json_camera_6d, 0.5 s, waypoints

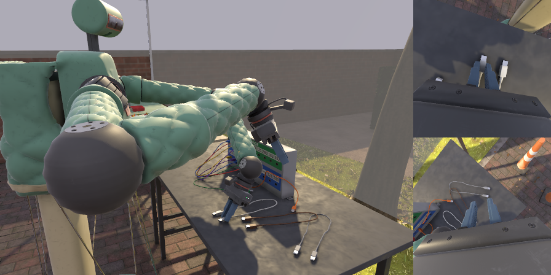R 220 58 778, 51 85 15, -19 28 -94, 24. L 73 300 1027, -45 89 1, -46 -24 85, 13. Base. Camera 590, -2 -96 -28
{"right": {"position": [0.220, 0.058, 0.778], "rotation": [0.841, -0.449, -0.300, -0.187, 0.278, -0.942], "gripper": 0.024}, "left": {"position": [0.073, 0.300, 1.027], "rotation": [-0.767, -0.377, -0.519, -0.460, -0.242, 0.855], "gripper": 0.013}, "base": [0.000, 0.000, 0.000]}

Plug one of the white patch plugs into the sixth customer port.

{"right": {"position": [0.220, 0.058, 0.779], "rotation": [0.842, -0.449, -0.300, -0.187, 0.278, -0.942], "gripper": 0.024}, "left": {"position": [0.040, 0.261, 1.039], "rotation": [-0.844, -0.435, -0.313, -0.210, -0.268, 0.940], "gripper": 0.000}, "base": [0.000, 0.000, 0.000]}
